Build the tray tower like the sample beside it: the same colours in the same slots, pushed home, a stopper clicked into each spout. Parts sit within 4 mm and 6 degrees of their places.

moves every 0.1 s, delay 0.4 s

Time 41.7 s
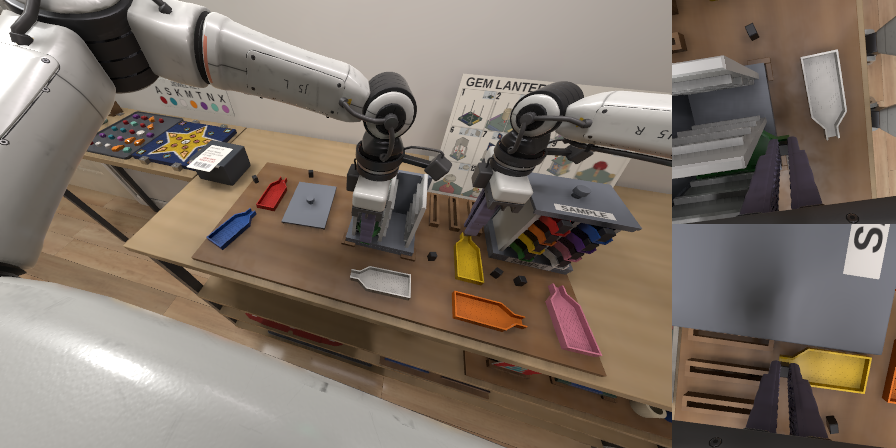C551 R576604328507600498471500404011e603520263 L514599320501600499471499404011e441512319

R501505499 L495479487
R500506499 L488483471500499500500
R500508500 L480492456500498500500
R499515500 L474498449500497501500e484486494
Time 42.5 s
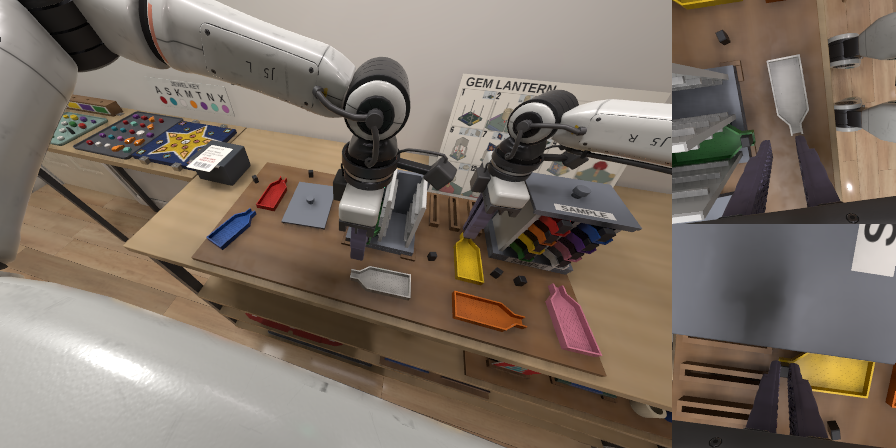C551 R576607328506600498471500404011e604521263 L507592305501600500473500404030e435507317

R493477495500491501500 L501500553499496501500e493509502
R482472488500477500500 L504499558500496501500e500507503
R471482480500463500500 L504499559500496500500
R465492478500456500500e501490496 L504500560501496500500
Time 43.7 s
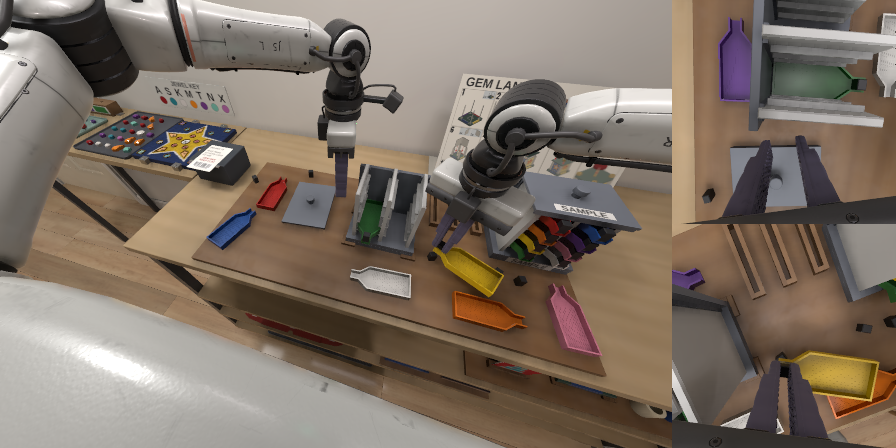C551 R550596311505600505574500433011e604514261 L501591352500600498494498400030e433513319

R463494475500454500500
R463493475500454500500
R462493476499454500500
R462494477499455500500
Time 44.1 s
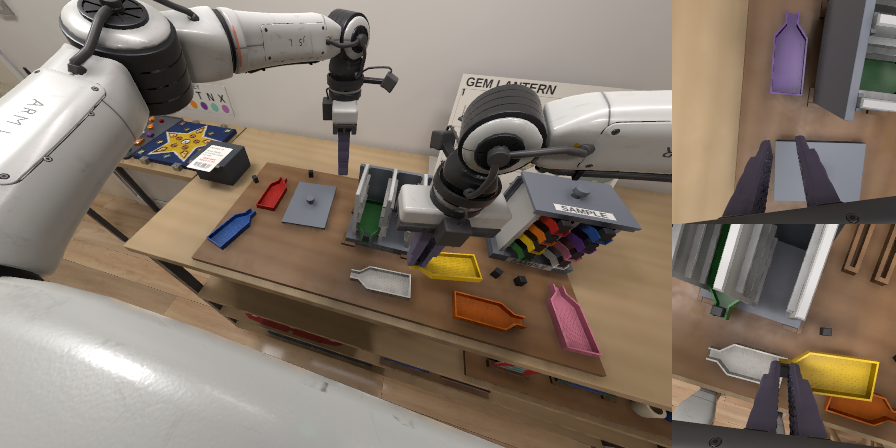C551 R533594301500600507600500497011e600513264 L503591370500600499498499400030e446519320

R464494479499455500500
R475495491500456501500
R489497506500459501500e494507505
R500501517500471500500
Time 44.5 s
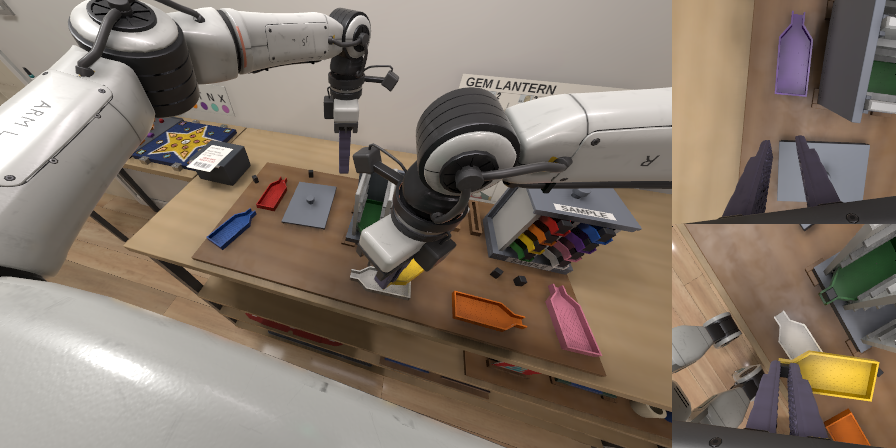C551 R517591291496600505578499563011e593513269 L503591370500600500498500400030e447519320

R505503522500484500500
R505502515
hold
hold
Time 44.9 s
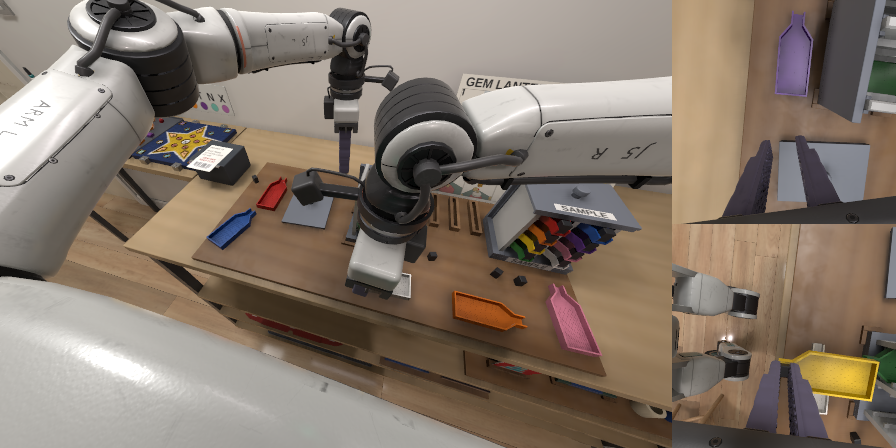C551 R508589289494600502526500597011e586515274 L503591370500600500498500400030e447519320

R500500500500500500500
R500500501
hold
hold
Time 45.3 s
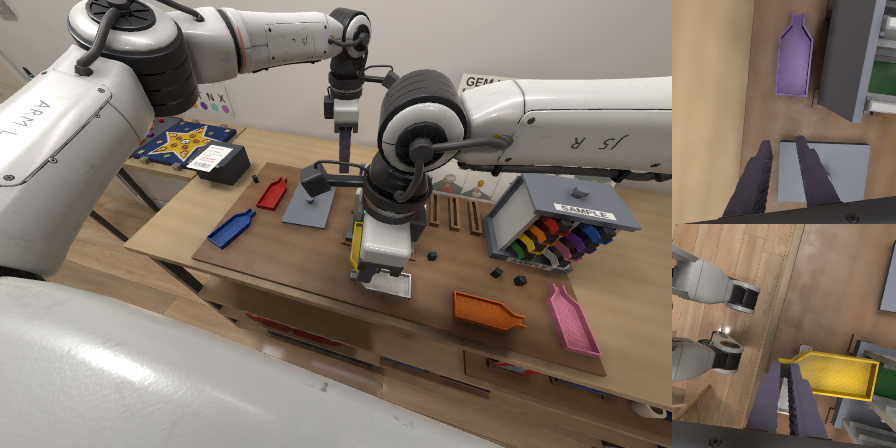C551 R509590294493600501517500598011e586517274 L503591370500600500498500400030e447519320

R501500502
R502500505
R504500507
R505500508499501500500
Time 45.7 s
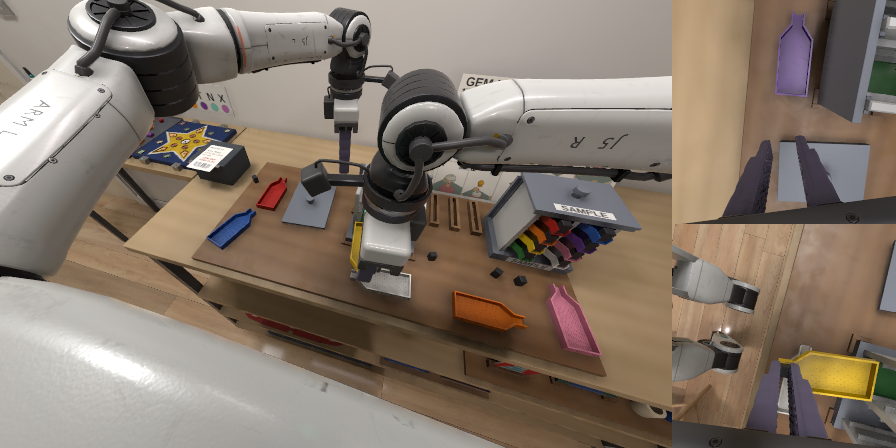C551 R510590294493600501517500598011e587517274 L503591370500600500498500400030e447519320

R502500510500503500500
R498500513500505500500
R497500519500508500500
R498501527500509500500
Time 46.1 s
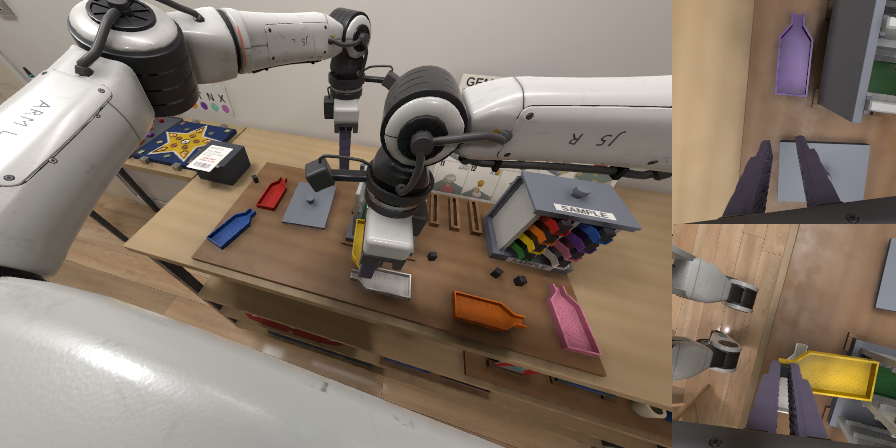C551 R511590296493600501518500598011e587518274 L503591370500600500498500400030e447519320

R505501537
R511501542501502500500
R510502534
R506502521
